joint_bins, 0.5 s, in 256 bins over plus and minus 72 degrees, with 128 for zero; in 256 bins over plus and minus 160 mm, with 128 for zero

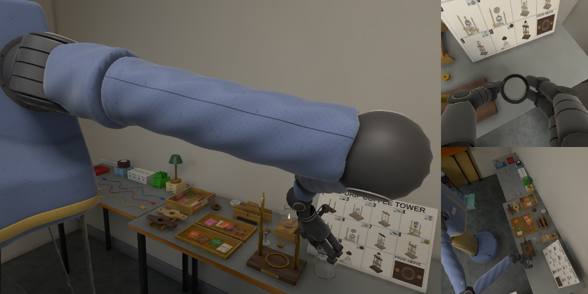R joints 70 68 -98 107 -42 -39 -139, 766 -513 156, 51 -16 -84, -29 -96 0, 39, tips 0 -32 176, 15 29 178, -15 31 178. Torso joints 902. Base. Camera -112 -856 735, 70 67 -25, 70 -71 2

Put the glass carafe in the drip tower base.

129 128 124 148 126 119 128 41 128 128 128 128 129 128 128 128 128 128 128 128 128
